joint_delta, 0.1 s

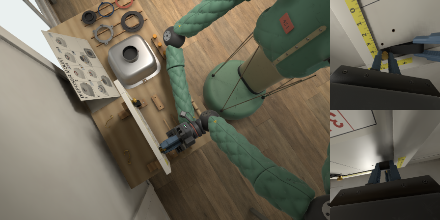R joints 44 15 -77 91 -91 -78 104, 784 118 298, 71 0 70, 0 100 0, 25. L joints 118 23 -147 126 -2 -91 -160, 781 118 386, 100 0 0, 0 51 -86, 19. Torso joints 783. Base. Camera 769 112 1261, -7 -14 -99, -86 51 -1

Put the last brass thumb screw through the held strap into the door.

R500500500500500500500475 L500500501498501502500515 B500500500
